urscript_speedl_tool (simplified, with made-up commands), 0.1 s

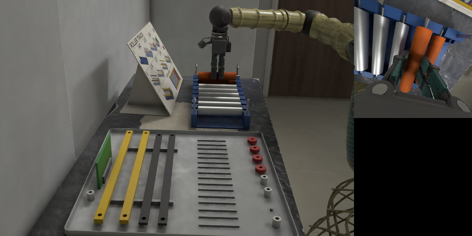R 171 485 1532, 0 100 0, 5 0 100, 31. Base. Camera 1335, 0 41 91, 100 -1 0

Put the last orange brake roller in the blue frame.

speedl(in_tool([-0.001, -0.005, 0.009, 0.00, 0.00, 0.00]), a=5)
rq_move(252)
set_base([0.000, 0.000, 0.00])
